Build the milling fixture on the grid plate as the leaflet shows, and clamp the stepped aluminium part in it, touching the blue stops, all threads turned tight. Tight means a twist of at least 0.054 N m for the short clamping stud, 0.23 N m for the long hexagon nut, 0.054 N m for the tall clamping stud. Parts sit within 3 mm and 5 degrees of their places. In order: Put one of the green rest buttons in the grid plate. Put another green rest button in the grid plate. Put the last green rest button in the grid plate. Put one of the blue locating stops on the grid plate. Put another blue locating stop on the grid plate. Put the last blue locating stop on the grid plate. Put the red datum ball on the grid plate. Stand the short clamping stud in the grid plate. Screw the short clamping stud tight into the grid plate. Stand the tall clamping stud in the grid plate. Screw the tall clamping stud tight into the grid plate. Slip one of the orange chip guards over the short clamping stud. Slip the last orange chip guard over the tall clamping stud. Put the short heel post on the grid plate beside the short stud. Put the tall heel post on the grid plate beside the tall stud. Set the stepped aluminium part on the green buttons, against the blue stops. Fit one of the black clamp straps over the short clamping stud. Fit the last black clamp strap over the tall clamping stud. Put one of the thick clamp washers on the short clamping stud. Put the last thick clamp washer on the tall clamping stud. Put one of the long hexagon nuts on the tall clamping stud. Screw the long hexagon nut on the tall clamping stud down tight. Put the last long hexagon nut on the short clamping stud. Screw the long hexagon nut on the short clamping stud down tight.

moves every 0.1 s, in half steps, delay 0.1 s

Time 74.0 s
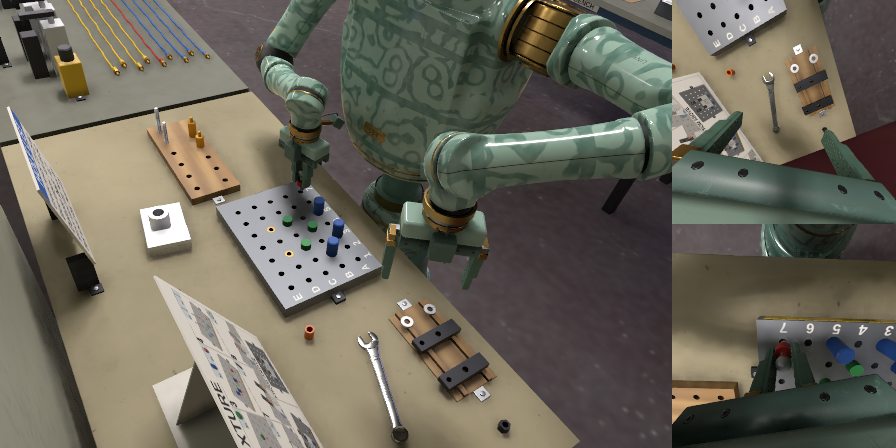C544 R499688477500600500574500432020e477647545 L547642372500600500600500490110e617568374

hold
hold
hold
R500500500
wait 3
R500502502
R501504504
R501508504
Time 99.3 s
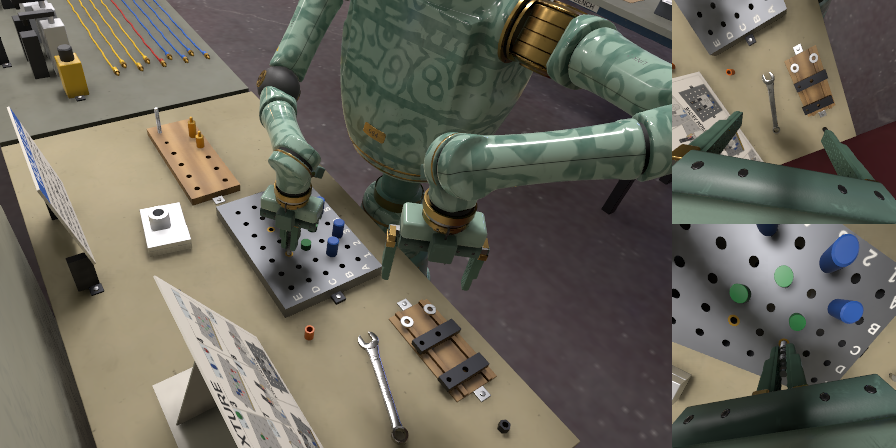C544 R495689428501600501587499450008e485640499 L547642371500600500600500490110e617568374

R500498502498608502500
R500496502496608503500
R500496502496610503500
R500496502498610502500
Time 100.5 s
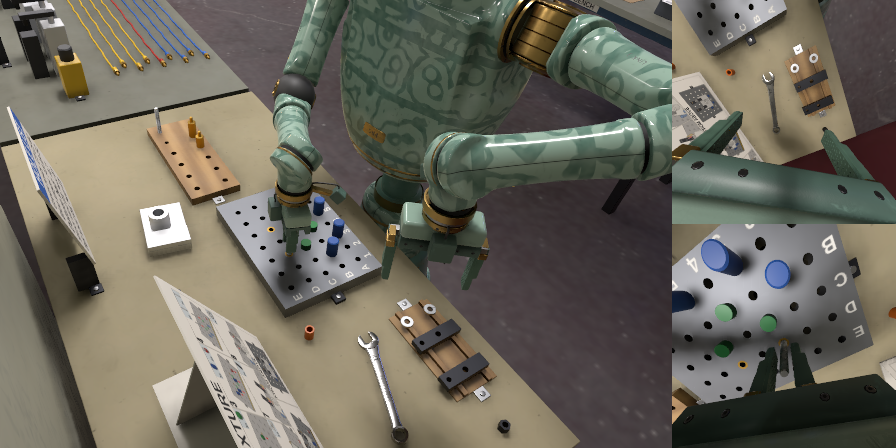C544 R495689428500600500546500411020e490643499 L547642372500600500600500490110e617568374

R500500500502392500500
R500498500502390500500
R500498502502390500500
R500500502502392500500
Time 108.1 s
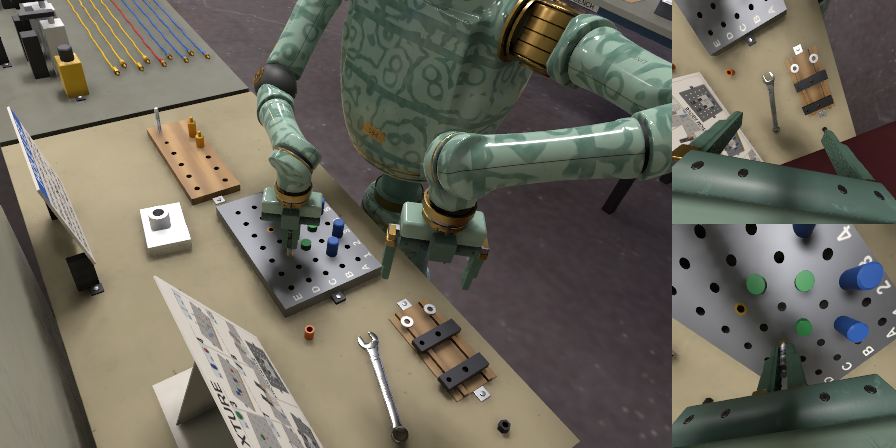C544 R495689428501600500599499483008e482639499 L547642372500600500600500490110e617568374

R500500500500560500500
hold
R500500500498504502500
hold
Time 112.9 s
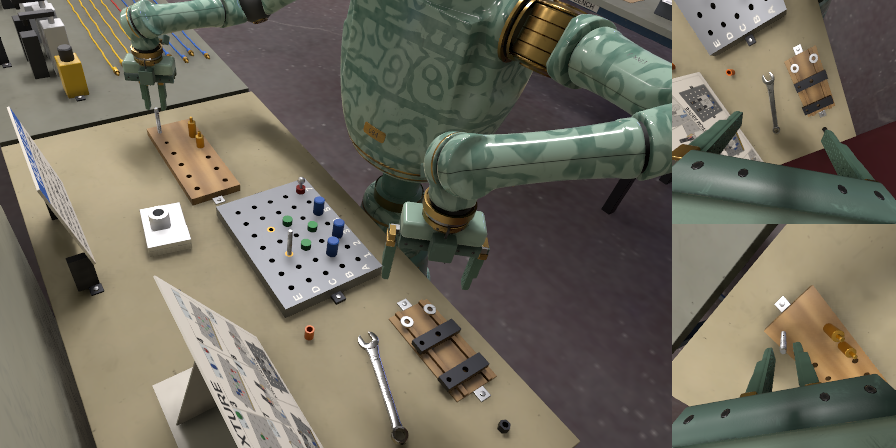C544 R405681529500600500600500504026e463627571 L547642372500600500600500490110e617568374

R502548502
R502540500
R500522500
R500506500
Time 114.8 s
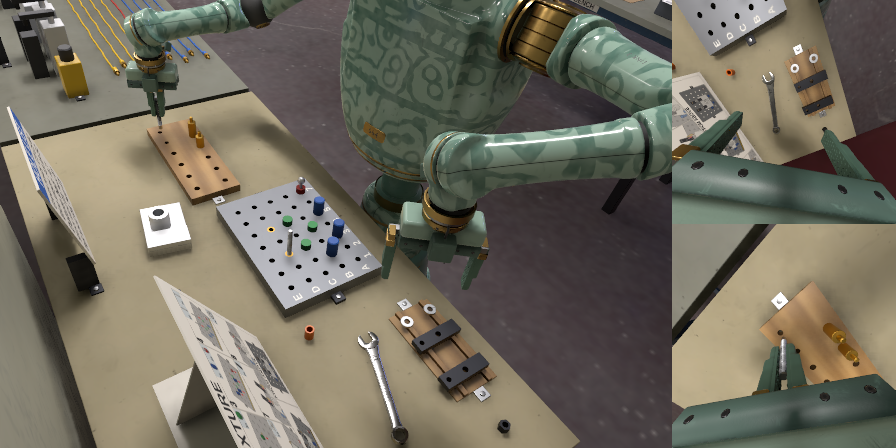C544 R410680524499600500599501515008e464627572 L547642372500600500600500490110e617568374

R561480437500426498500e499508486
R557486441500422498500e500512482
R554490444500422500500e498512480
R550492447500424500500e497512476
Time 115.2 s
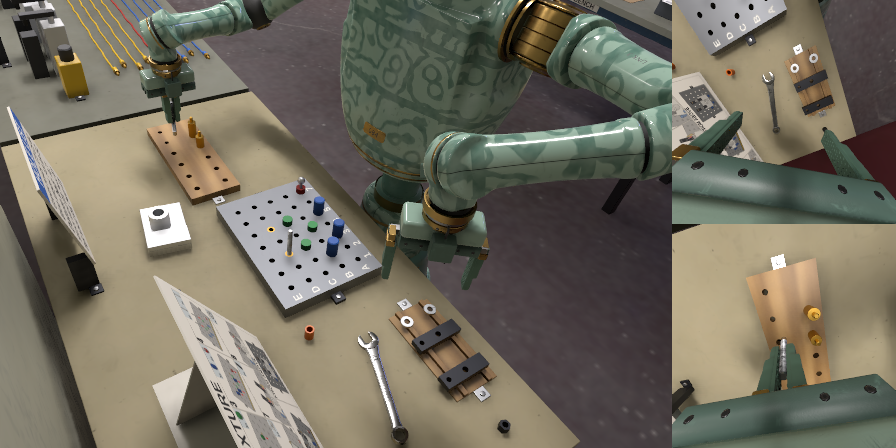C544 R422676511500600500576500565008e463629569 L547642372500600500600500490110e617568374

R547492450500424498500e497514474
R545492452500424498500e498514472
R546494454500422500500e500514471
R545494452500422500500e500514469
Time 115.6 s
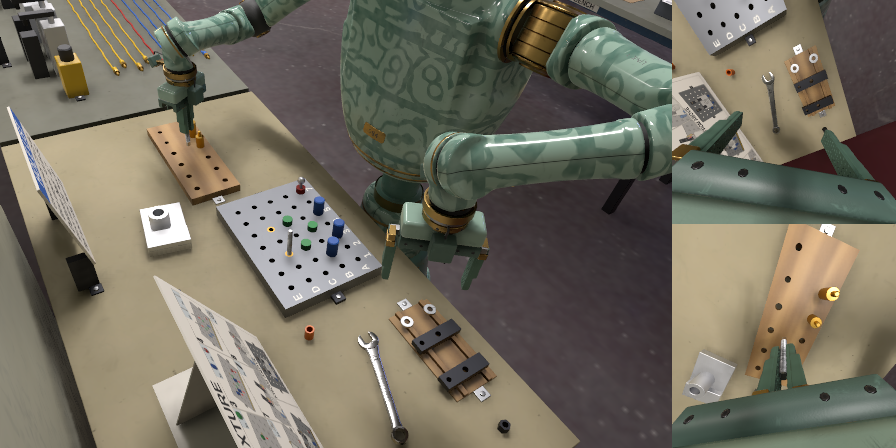C544 R432675500500600500527500596008e463632563 L547642372500600500600500490110e617568374

R544496454500424500500e500516467
R544496454500424500500e501516465
R544496454500424500500e503516463
R544496456500424500500e505516462
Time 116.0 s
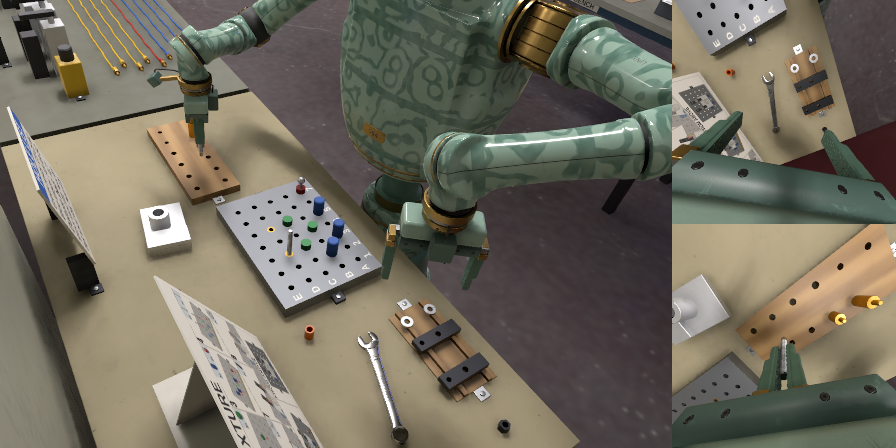C544 R442674489500600500469500595008e463635555 L547642372500600500600500490110e617568374

R544496454500424498500e506516460
R544498454500424498500e500508459
R544498454500424500500e490500463
R546498454500424500500e494502460
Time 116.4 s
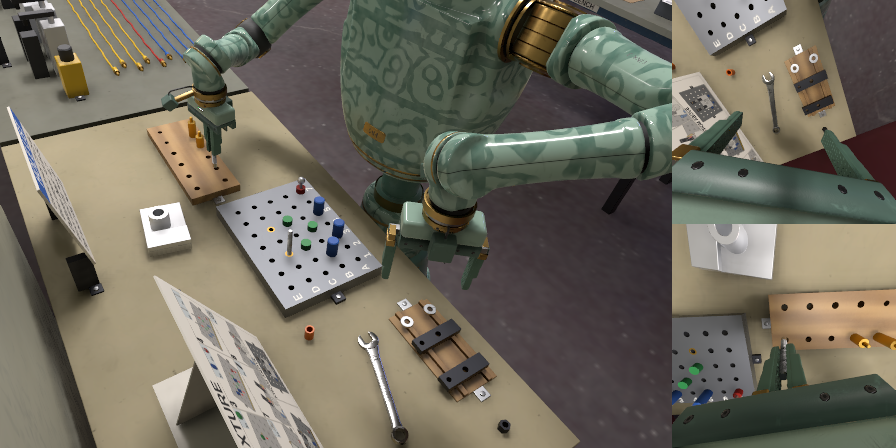C544 R451674479500600500421500562008e463637547 L547642372500600500600500490110e617568374

R547498452500422500500e493498456
R549500449500422500500e496500452
R552500447500424500500e506506448
R556502444500424498500e503502442
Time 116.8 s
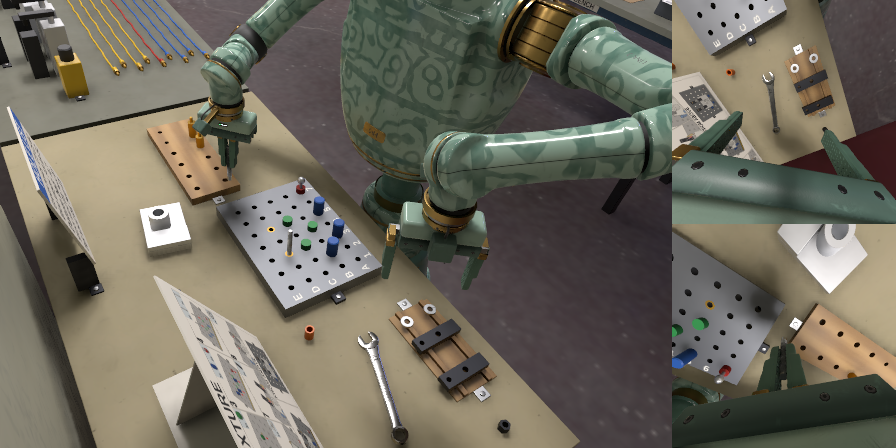C544 R462674468500600501400500507008e463638536 L547642372500600500600500490110e617568374

R559502439500424500500
R565506430498432500500
R570510424498444500500
R564518434500468500500e548516433
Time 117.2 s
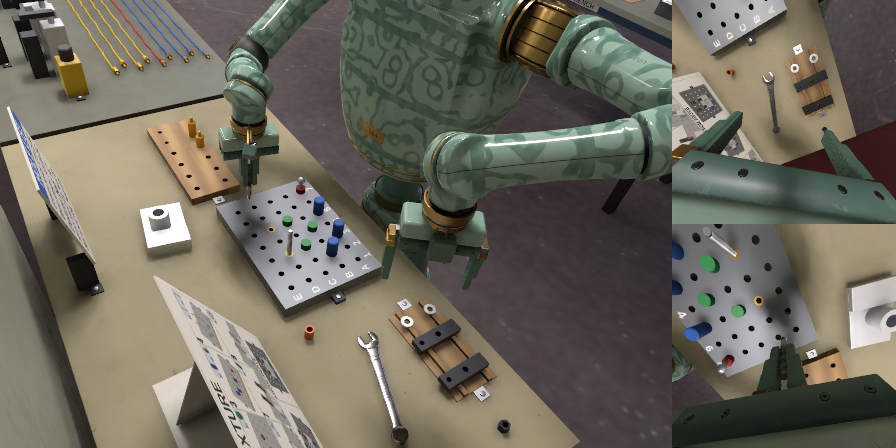C544 R475675454500600500411500455008e467639520 L547642372500600500600500490110e617568374

R549524451500490500500e548518454
R527530474
R507528493
R498518502
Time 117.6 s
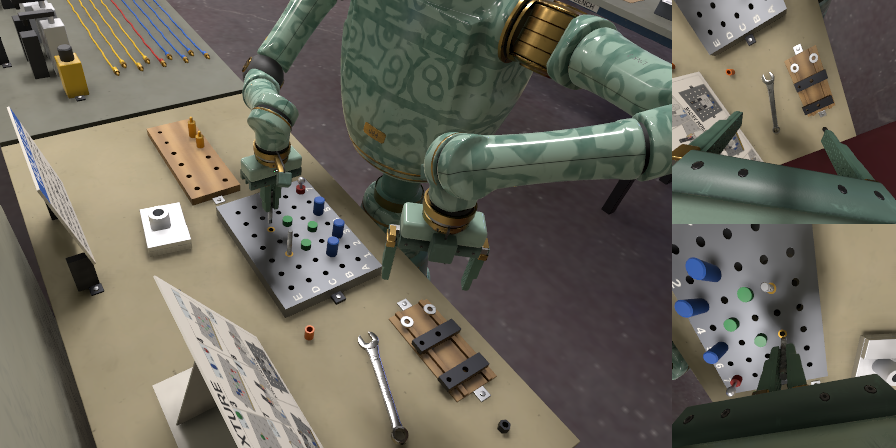C544 R484681444500600501416500446008e475642514 L548642371500600500600500490110e617568374

hold
hold
hold
hold
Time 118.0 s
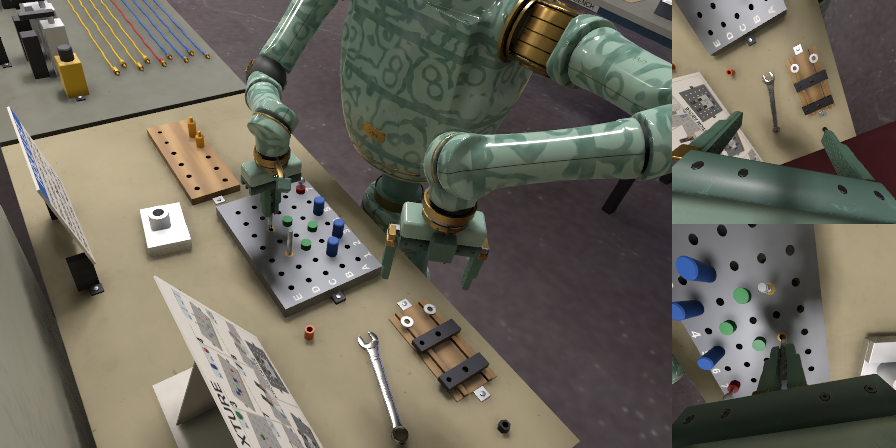C544 R484683445500600500415500447008e475643514 L547642372500600500600500490110e617568374

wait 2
R502500500
R504502499
R506502501
R504502501
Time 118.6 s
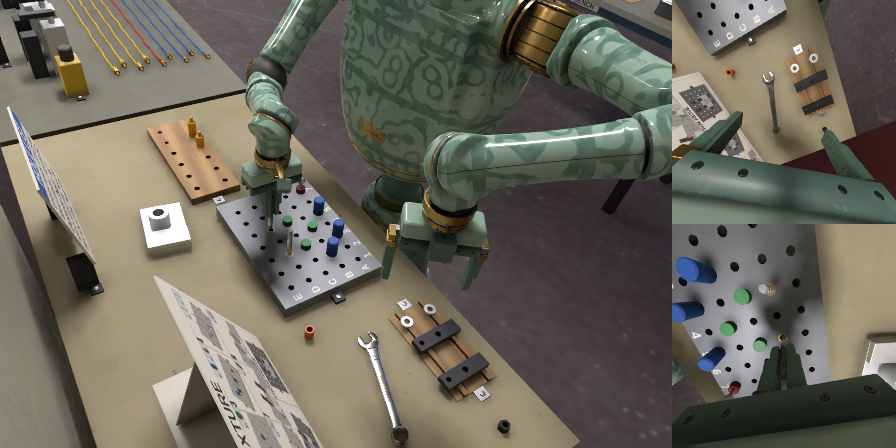C544 R485683445500600500415500447008e475643514 L547642371500600500600500490110e617568374

R500504502
R500508502
R500510500
R500508500
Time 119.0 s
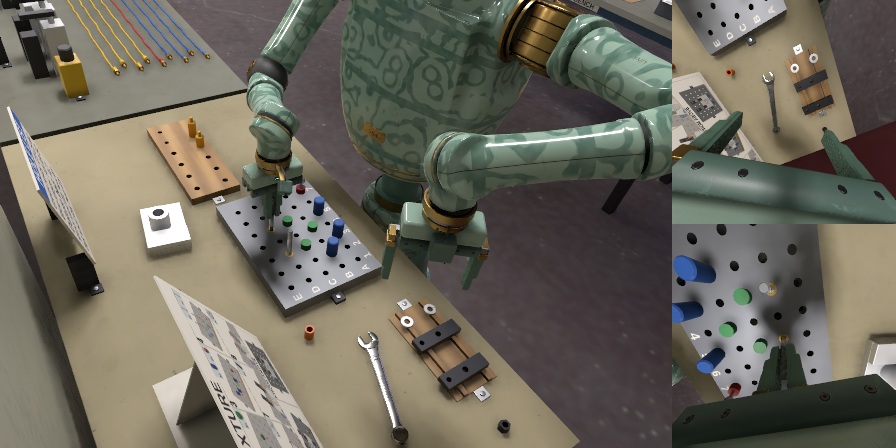C544 R485685445500600500415500447008e476644515 L547642372500600500600500490110e617568374

hold
hold
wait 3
R500504500
R500508500500506500500
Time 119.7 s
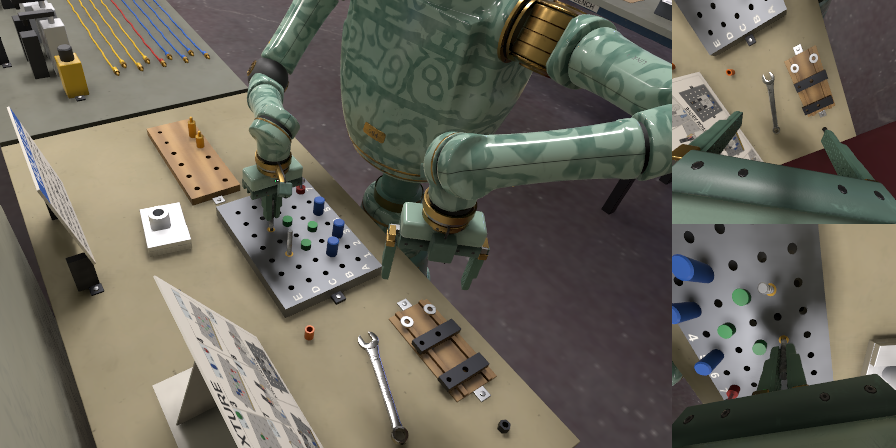C544 R485686445500600500415500447008e476644515 L547642372500600500600500490110e617568374

R500506500498546500500e515508503
R502500500496590501500
R502500500498608502500
R502500498498612500500e531516500
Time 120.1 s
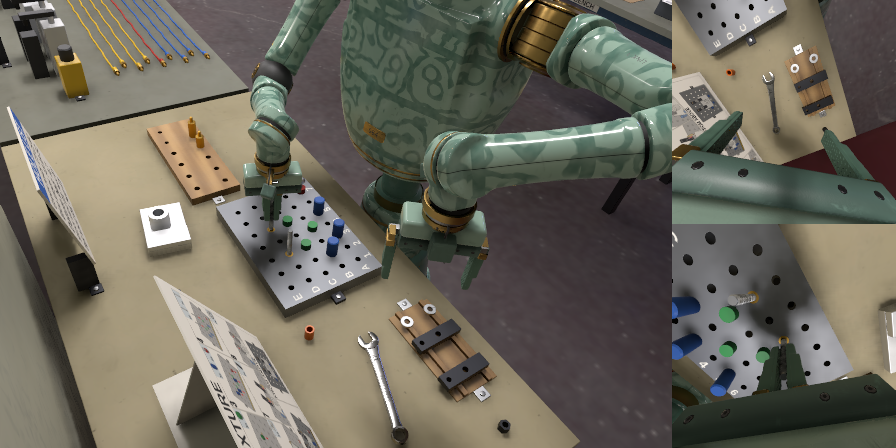C544 R485687445501600501400501499008e479645515 L547642371500600500600500490110e617568374

R502500498496612501500
R500498498496614503500
R500498498498614500500e540516496
R500498498496612503500
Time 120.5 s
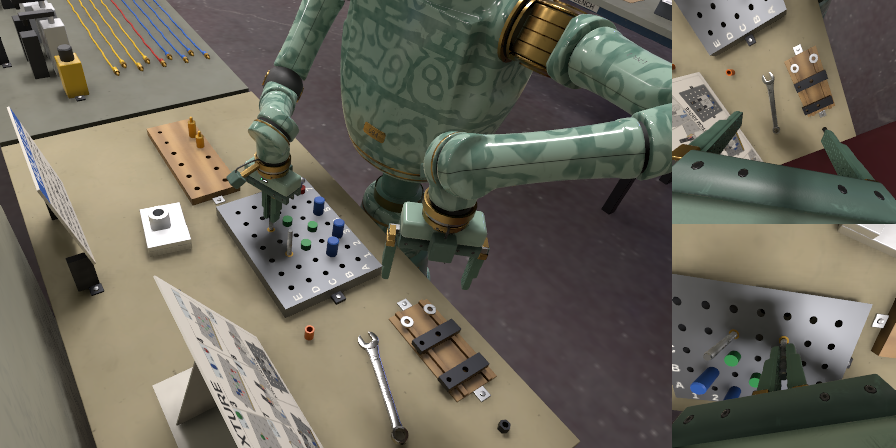C544 R485687445501600501434500575008e487649514 L547642372500600500600500490110e617568374

R500498498496612503500
R500498498498614500500
R500498498498614500500e561510488
R498496498498612500500
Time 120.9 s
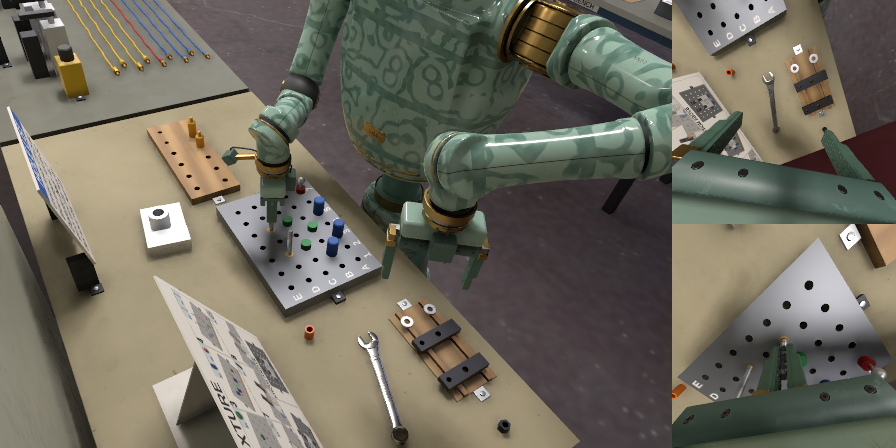C544 R485687445501600500513500599008e498652512 L548642372500600500600500490110e617568374

R498496498498612500500e547504488
R498496498498612500500e520502496
R498496500496612501500e500500502
R500496500496612503500e496500503
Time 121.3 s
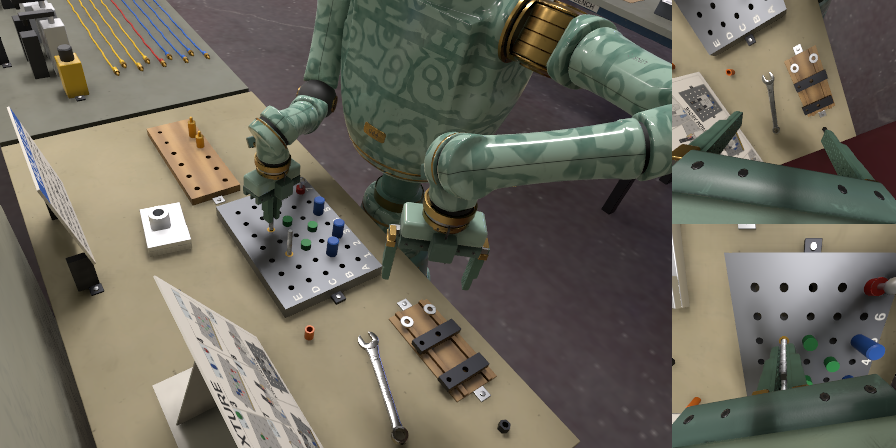C544 R485687445501600501589499546008e505652511 L547642371500600500600500490110e617568374

R500496500496612501500e498500502
R500496500496612501500e496502503
R500498500496612503500e491502504
R500496500496612503500e497502505
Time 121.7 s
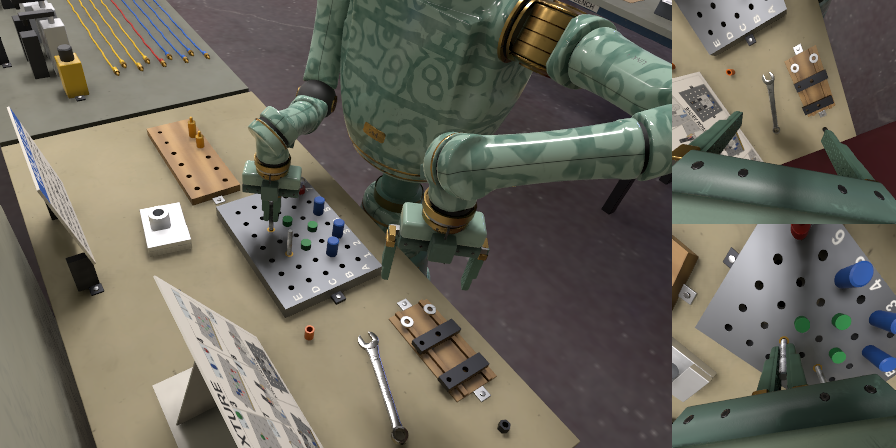C544 R485687445501600501596499473008e504652511 L547642371500600500600500490110e617568374

R500496500496612501500e499500504
R500498500496612503500e495500505
R500496500496612503500e498500502
R500496500496612503500e500502502
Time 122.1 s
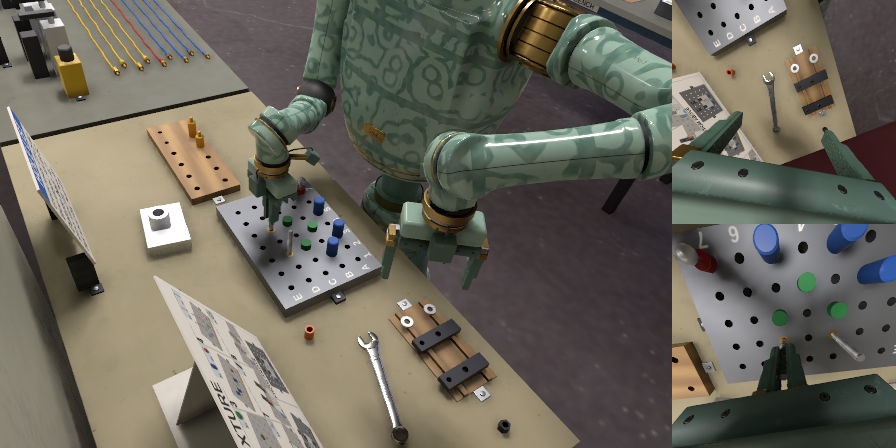C544 R485687445501600500543500410008e504652511 L547642372500600500600500490110e617568374

R500498500498612502500e498500502
R500498500498604502512e500500502
R500498500498566502500
R500498500498516502500
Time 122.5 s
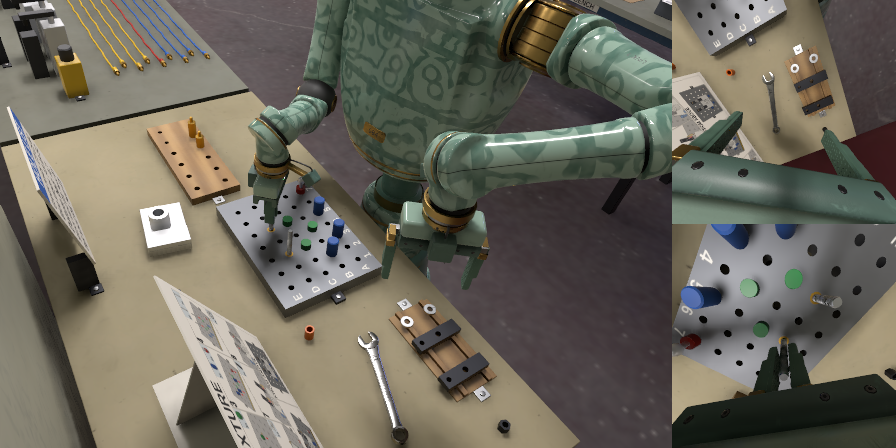C544 R485687445500600500475501403020e505652511 L547642372500600500600500490110e617568374

R502498500498456502500
R500498500500408500500e442496516
R498500502502386500500
R498502502502382500500
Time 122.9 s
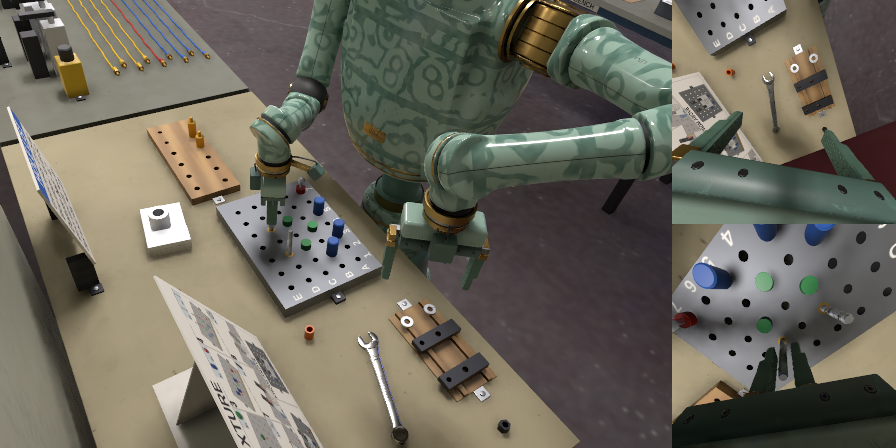C544 R485687445500600500530500405020e496651513 L547642372500600500600500490110e617568374

R500500500502382500500
R502500500502384500500
R502500502502384500500
R500500502500384500500
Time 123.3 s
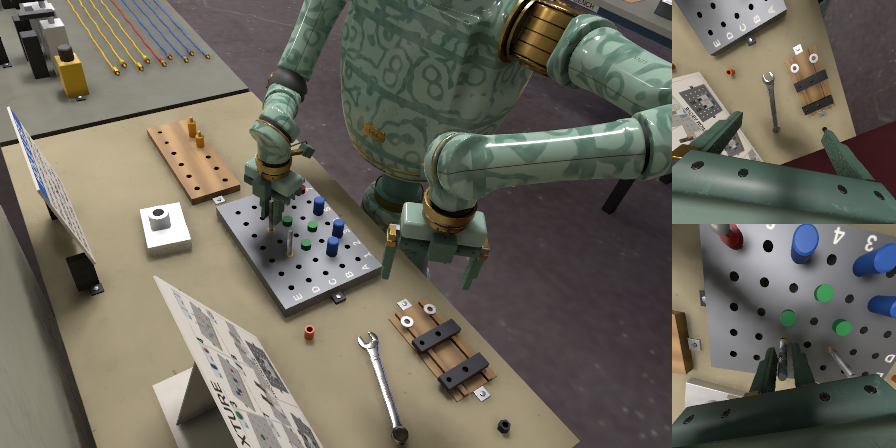C544 R485687445500600500593500463020e485648515 L548642371500600500600500490110e617568374

R500500500500384500500
R500500500502384500500e474488501
R500498502502384500500
R500498502502384502500
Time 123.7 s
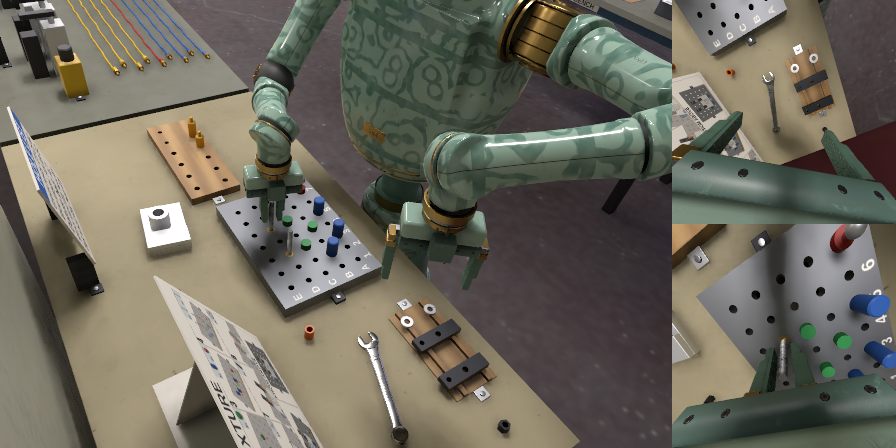C544 R485687445500600500587500549020e478645515 L547642371500600500600500490110e617568374

R500500500500384502500e482488500
R498500500502384500500
R500500502502384500500
R500500500500382500500e486492501
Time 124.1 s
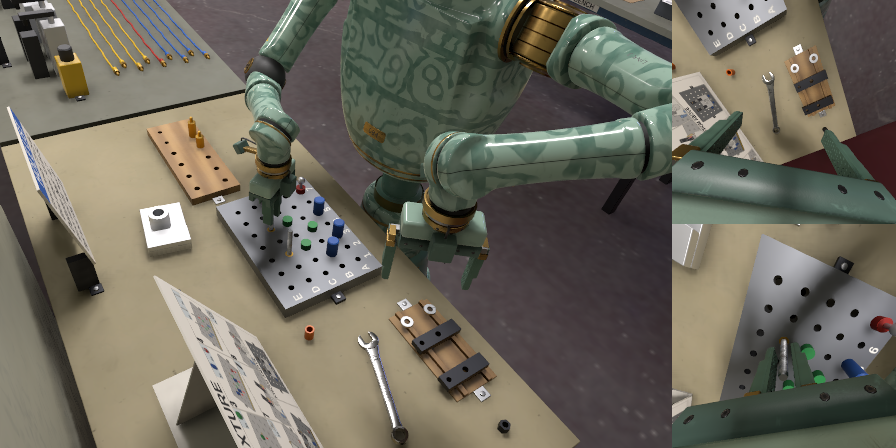C544 R485687445500600500518500598020e473642515 L547642372500600500600500490110e617568374

R500500500500384500500
R500498502502384500500
R500498502502382502500e487490498
R500500500500382502500
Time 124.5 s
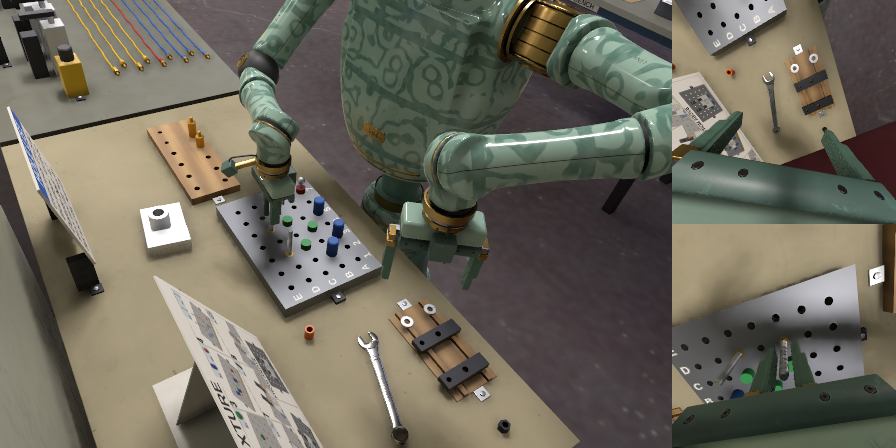C544 R485687445500600500427500568020e470640515 L547642372500600500600500490110e617568374

R500498500500384500500
R500498502502392500480e492494500
R500500500500432500500
R502500500500474500500
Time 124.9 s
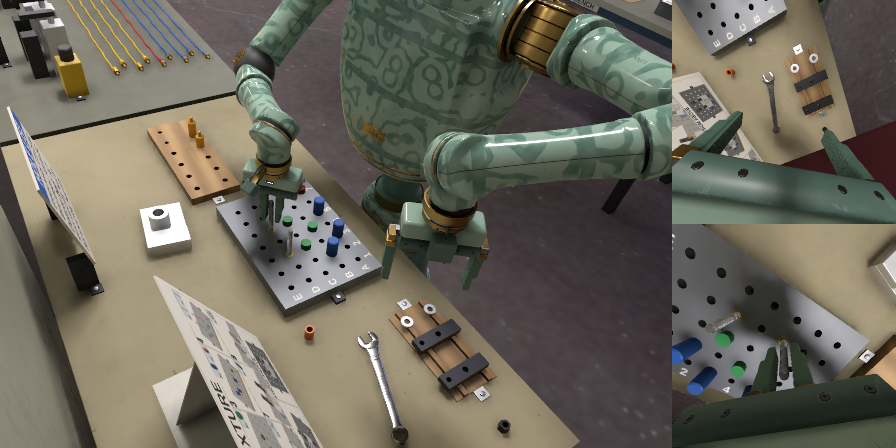C544 R484687445500600500401500513009e468638515 L547642372500600500600500490110e617568374

hold
hold
hold
hold
R502500500500550500500
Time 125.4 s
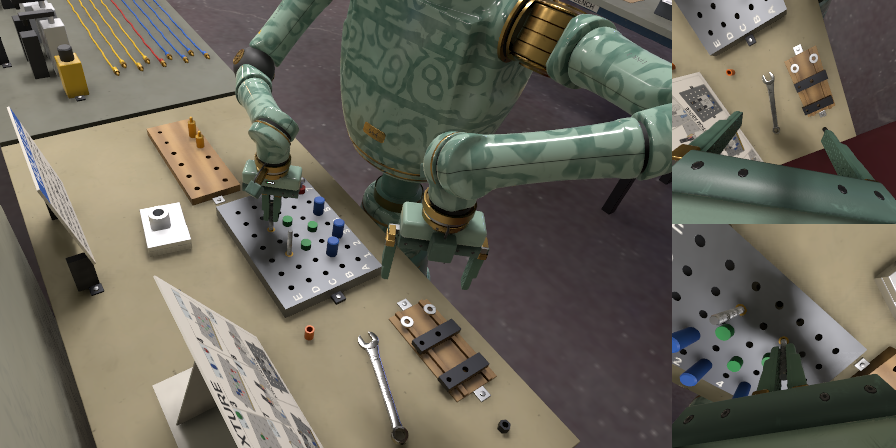C544 R485687445501600500401501510008e468638515 L547642372500600500600500490110e617568374

R502500500498598500500
R502500500498616500500
R500500500498618500500e516512501
R500500500498618500500
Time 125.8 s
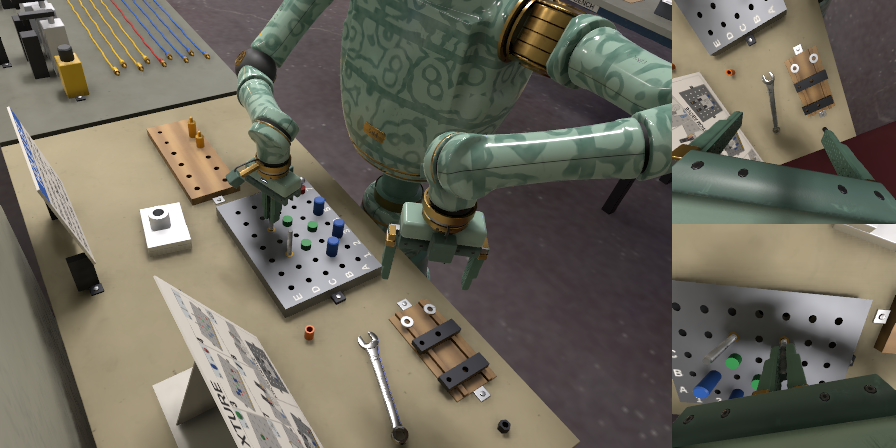C544 R485687445501600500439500579008e470640515 L547642372500600500600500490110e617568374

R500500500498616500500
R500500500498616500500
R500500500498616500500e519514502
R500500500498616500500
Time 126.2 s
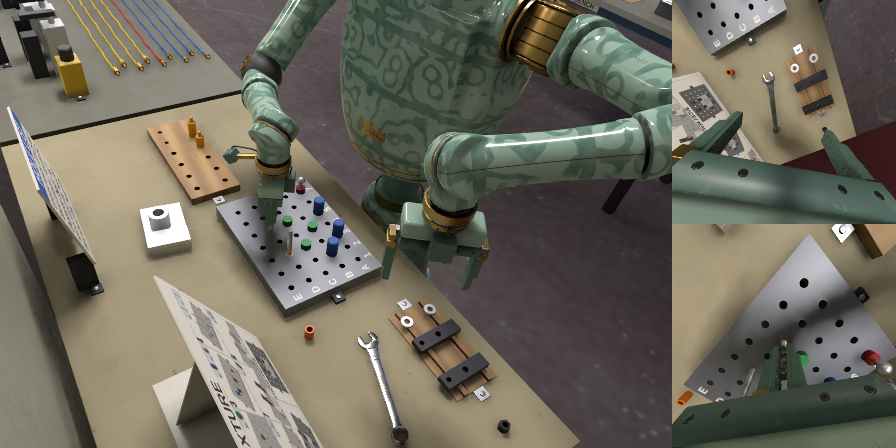C544 R485687445501600500522499597008e474642515 L547642371500600500600500490110e617568374

R500500500498616500500
R500500500498618500500e523514503
R500498500498618500500
R500498500496616501500
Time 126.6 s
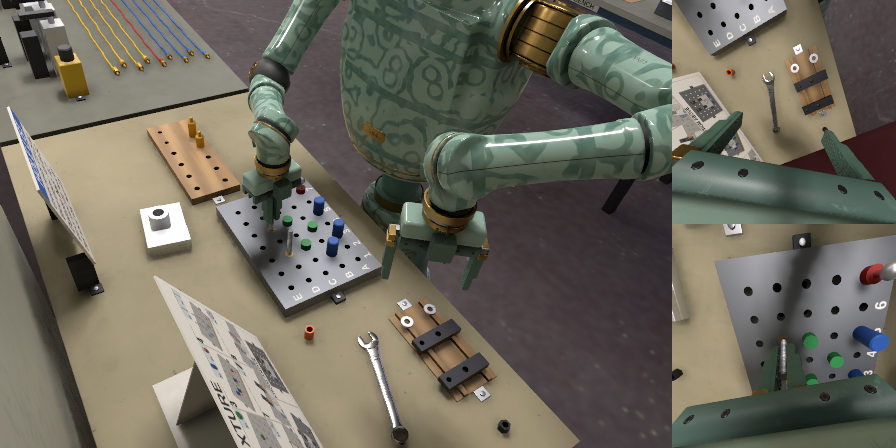C544 R485687444501600501590499544008e478645515 L547642371500600500600500490110e617568374

R500498500496616501500
R500498500498616500500e535518501
R500498500496618503500
R500498500496618503500
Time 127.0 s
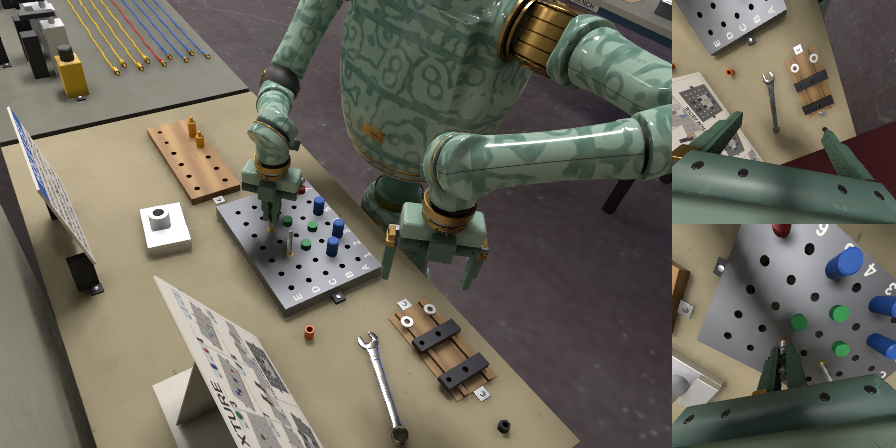C544 R485687445501600501591500458008e485648515 L547642371500600500600500490110e617568374

R500498500496616501500
R502498500496616503500
R502496500496616503500
R502496500496616503500
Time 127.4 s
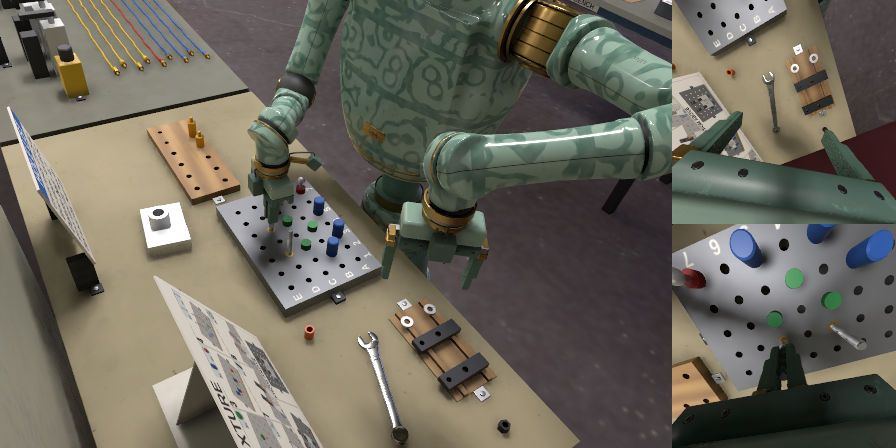C544 R484688445501600500525500403008e495651513 L547642372500600500600500490110e617568374

R502496500498608502512
R502496500498570500500
R502496500498518500500
R500500500500456502500e467498511
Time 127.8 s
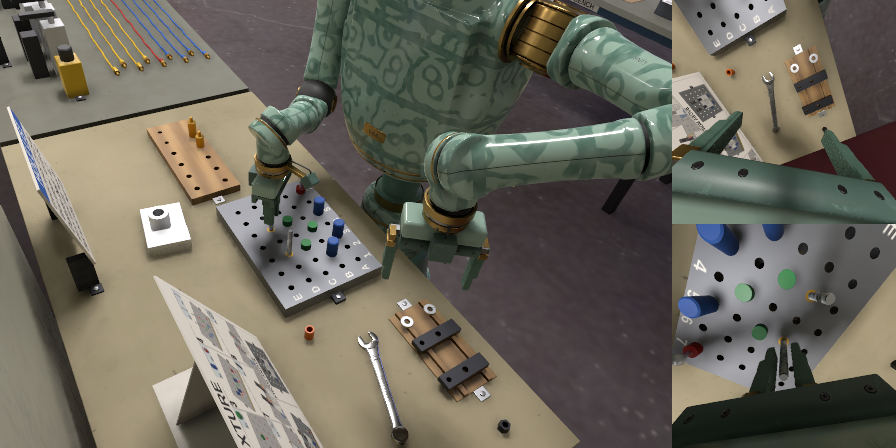C544 R485687445501600500475500403020e505652511 L548642371500600500600500490110e617568374

R498500500500406502500
R498500500500386500500
R500500500502382500500
R502500502502382500500
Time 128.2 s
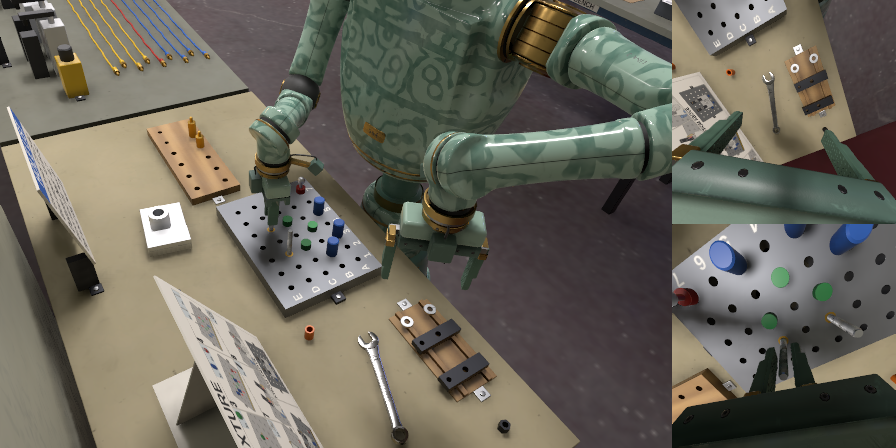C544 R484687445500600500550500414020e492650514 L547642372500600500600500490110e617568374

R502500502502384500500
R500500502502382500500
R500500500502382500500
R500500500500384500500
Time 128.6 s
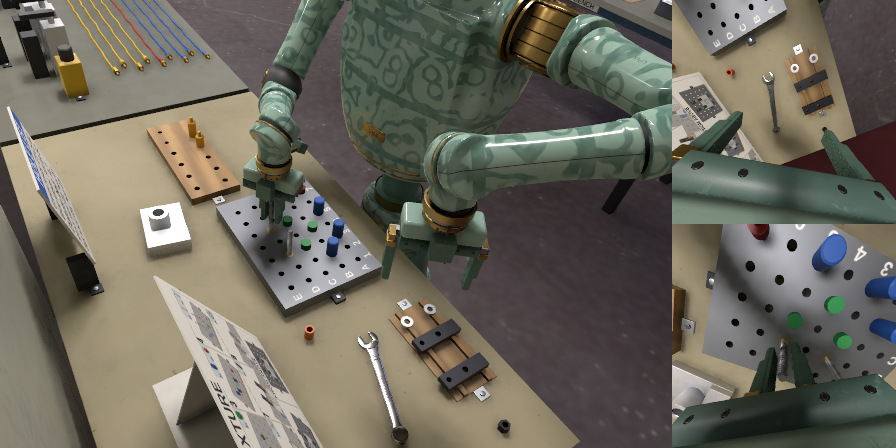C544 R485687445500600500599500485020e482647515 L547642372500600500600500490110e617568374

R500500502500384500500e474488503
R500498502502382500500
R500498500502384500500
R500500500502384502500e482488500
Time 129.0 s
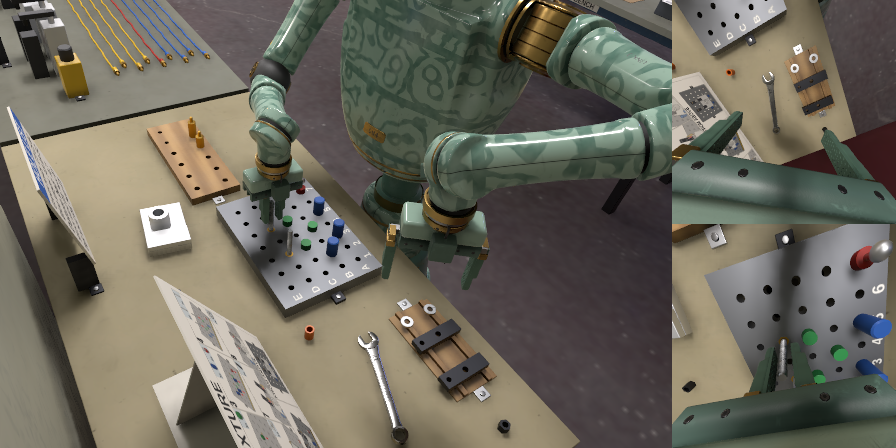C544 R485687445500600500574500567020e476644515 L547642372500600500600500490110e617568374

R500500500500382500500
R500498502500382500500
R500498502502384502500e485490499
R500500500502384502500
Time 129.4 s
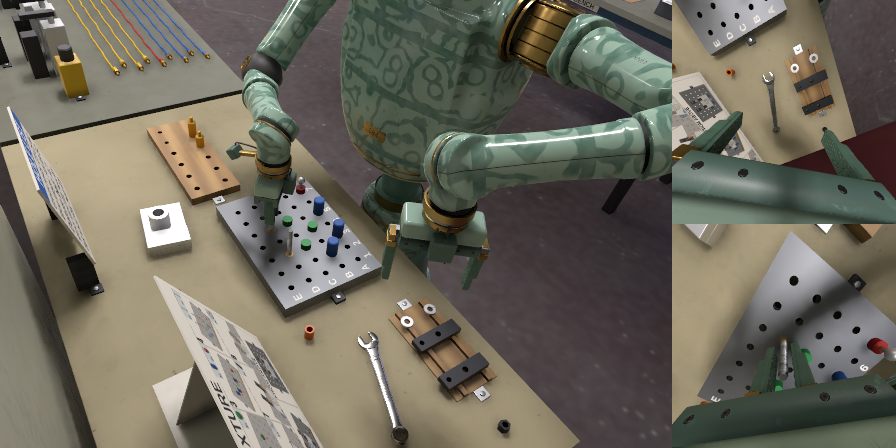C544 R485687445500600500495500600020e472641515 L547642372500600500600500490110e617568374

R502500500500382500500
R500500502502382500500e488492500
R498498500502384500500
R500500500500384500500
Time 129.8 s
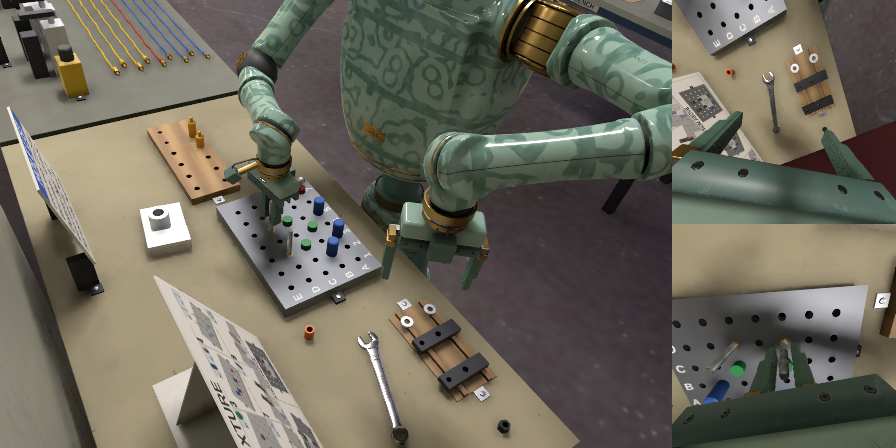C544 R485687445500600500419500559020e469639515 L547642372500600500600500490110e617568374

R500500502500390500480e492494502
R500498502500430500500
R500498500500474500500
hold
